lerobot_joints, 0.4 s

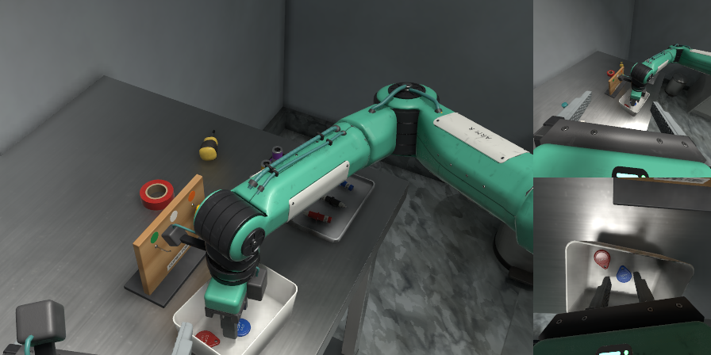R joints 72 49 -75 115 79 -96 -118, 522 -222 39, 1 -1 -100, 3 -100 1, 42. L joints 62 21 -27 115 -98 83 -8, 544 8 345, 22 -86 -46, -97 -20 -10, 110. Torso joints 558. Camera 330 257 823, 21 -69 -69, -96 -29 0
{"right_j1.pos": 71.5, "right_j2.pos": 49.2, "right_j3.pos": -74.8, "right_j4.pos": 114.8, "right_j5.pos": 78.6, "right_j6.pos": -96.1, "right_j7.pos": -118.2, "right_grip.pos": 38, "left_j1.pos": 62.3, "left_j2.pos": 21.1, "left_j3.pos": -27.4, "left_j4.pos": 114.6, "left_j5.pos": -98.0, "left_j6.pos": 82.6, "left_j7.pos": -8.4, "left_grip.pos": 100, "t1.pos": 557.8}

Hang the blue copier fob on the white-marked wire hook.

{"right_j1.pos": 71.1, "right_j2.pos": 49.4, "right_j3.pos": -74.8, "right_j4.pos": 114.5, "right_j5.pos": 78.6, "right_j6.pos": -95.5, "right_j7.pos": -118.6, "right_grip.pos": 38, "left_j1.pos": 62.3, "left_j2.pos": 21.1, "left_j3.pos": -27.4, "left_j4.pos": 114.5, "left_j5.pos": -98.0, "left_j6.pos": 82.6, "left_j7.pos": -8.4, "left_grip.pos": 100, "t1.pos": 557.7}
